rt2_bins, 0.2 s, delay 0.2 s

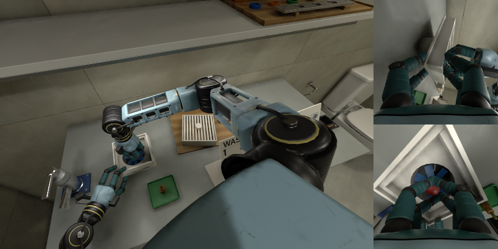R 469 -116 69, 1 0 -100, -89 -47 0, 0, tips 20 -5 131, 19 0 127, -19 10 132, -19 4 125. L 439 -32 68, 54 -77 -34, 20 -28 94, 27, tips 19 22 130, 19 -21 130, -19 -21 130, -19 22 131. Base. Head -46 52. Camera 104 -54 644, 43 -45 -79, -72 -70 0

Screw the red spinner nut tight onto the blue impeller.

0 128 128 128 128 128 45 255 128 128 128 128 128 128 128 128 128 128 128 128 128 128 128 128 128 128 227 128 128 128 128 128 128 128 128 128 128 128 128 128 128 128 128 128
